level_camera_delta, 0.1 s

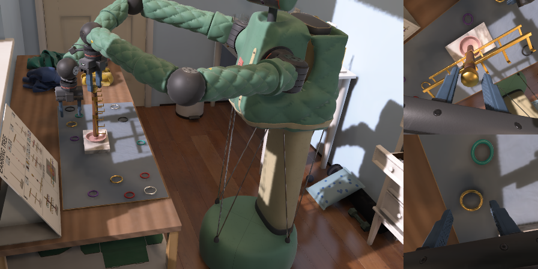R -499 909 1741, 0 100 0, 96 0 29, 62. L -360 711 1602, 0 100 0, 48 0 88, 38. Base. Camera 973, 4 49 87, 100 -8 0

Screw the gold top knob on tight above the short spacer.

R500500500500500500500 L500501500500478500500 B500500500
